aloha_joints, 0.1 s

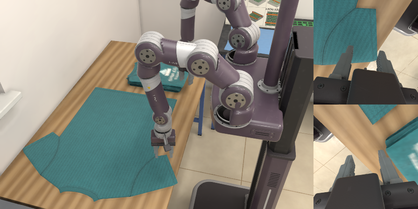R joints 22 30 42 107 -3 1 -80, 320 -295 129, 0 0 -100, 88 -48 0, 50. L joints 3 47 24 122 -1 -13 -77, 312 201 102, 0 0 -100, -97 -26 0, 50. Torso joints 826. Base. Camera 68 1013 1090, 24 -73 -65, -96 -27 -4
[0.051, 0.818, 0.416, 2.134, -0.010, -0.229, -1.349, 0.53, 0.386, 0.522, 0.734, 1.872, -0.052, 0.015, -1.399, 0.53, 0.826, 0.000, 0.000, 0.000]

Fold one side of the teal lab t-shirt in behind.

[0.108, 0.868, 0.435, 2.098, -0.008, -0.260, -1.495, 0.53, 0.322, 0.673, 0.634, 1.829, -0.074, -0.002, -1.471, 0.53, 0.826, 0.000, 0.000, 0.000]
